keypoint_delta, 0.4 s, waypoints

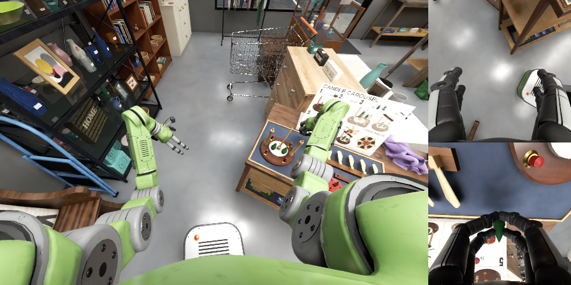R 531 644 525, 14 94 31, -91 0 41, 0, tips 18 -6 143, 18 4 143, -18 12 146, -18 -14 146. L -194 612 438, 39 89 23, 56 -3 -83, 126, tips 18 74 147, 18 -74 147, -18 -74 147, -18 74 147. Base. Camera 740, 0 82 57, 100 0 0

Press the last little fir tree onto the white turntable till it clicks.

R497475497482500512470500500t500495501i500505502m500497499r500503499 L500500500500500500500499500 B500500500
